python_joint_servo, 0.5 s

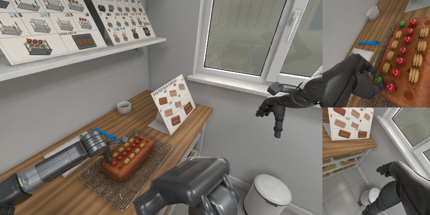R joints 139 52 -66 96 -86 115 -135, 422 -277 351, 0 0 -100, 100 0 0, 96, tips 15 -12 123, 21 106 124, 4 106 125, -13 107 122, -28 104 102. L joints 145 76 -114 126 75 -86 68, 448 347 102, 0 0 -100, -94 -35 0, 6, tips 15 -32 124, 16 -61 125, 7 -45 63, -10 -42 56, -22 -41 51. Torso joints 169. Base. Camera -32 73 679, 85 5 -52, 5 -100 0
right.servo_j([2.425, 0.913, -1.155, 1.677, -1.508, 2.000, -2.359])
right.gripper.move(0.096)
right.move_thumb(0.015, -0.012, 0.123)
right.move_index(0.021, 0.106, 0.124)
right.move_middle(0.004, 0.106, 0.125)
right.move_ring(-0.013, 0.107, 0.122)
right.move_little(-0.028, 0.104, 0.102)
left.servo_j([2.535, 1.331, -1.993, 2.201, 1.312, -1.502, 1.187])
left.gripper.move(0.006)
left.move_thumb(0.015, -0.032, 0.124)
left.move_index(0.016, -0.061, 0.125)
left.move_middle(0.007, -0.045, 0.063)
left.move_ring(-0.010, -0.042, 0.056)
left.move_little(-0.022, -0.041, 0.051)
torso.move(0.169)
base.move(0.000, 0.000, 0.000)

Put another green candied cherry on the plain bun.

left.servo_j([2.537, 1.333, -1.991, 2.200, 1.313, -1.504, 1.185])
left.gripper.move(0.008)
left.move_thumb(0.015, -0.030, 0.124)
left.move_index(0.016, -0.063, 0.125)
left.move_middle(0.007, -0.044, 0.064)
left.move_little(-0.021, -0.040, 0.052)
